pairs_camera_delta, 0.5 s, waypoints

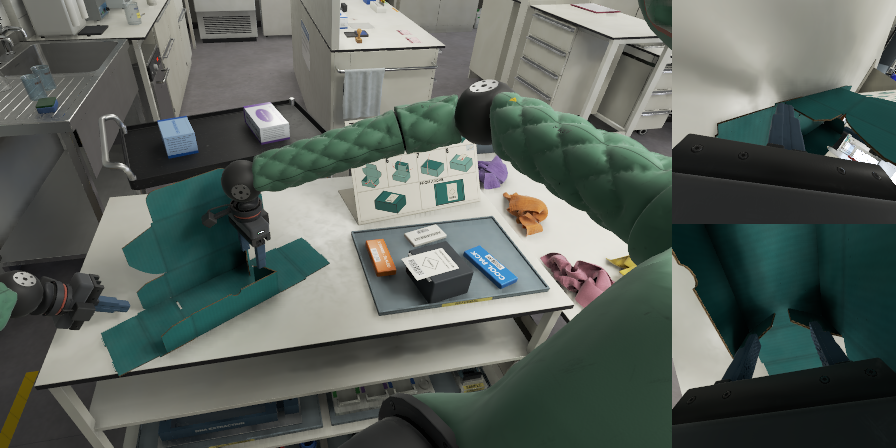R -200 73 1005, -2 78 63, -62 -50 60, 66. L -480 185 937, 56 26 79, 55 -83 -12, 0. Base. Camera 774, 2 -78 -62

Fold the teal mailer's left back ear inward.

R: position x=+3 y=+12 z=+9 rotation rx=-0.1 ry=+0.3 rz=-0.3 grip=+2 | L: position x=+41 y=-12 z=+14 rotation rx=+0.5 ry=+0.4 rz=-0.6 grip=+1 | base forward=+0 left=+0 turn_left=+0.1
